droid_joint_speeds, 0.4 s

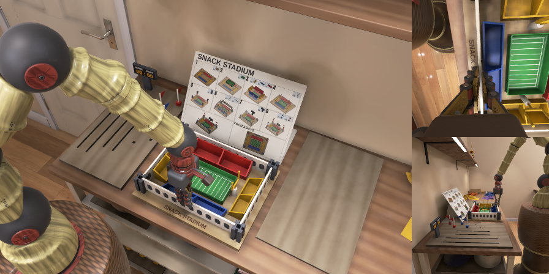R joints 31 -2 41 113 0 29 -122, 375 -207 102, 0 0 -100, 100 2 0, 5. Torso joints 280. Base. Camera -91 -569 1085, 55 34 -76, 51 -86 -1

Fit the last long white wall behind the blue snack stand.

[0.00, 0.04, 0.04, -0.02, 0.00, -0.06, 0.00, 1.00, 0.000, 0.000, 0.000, 0.000]
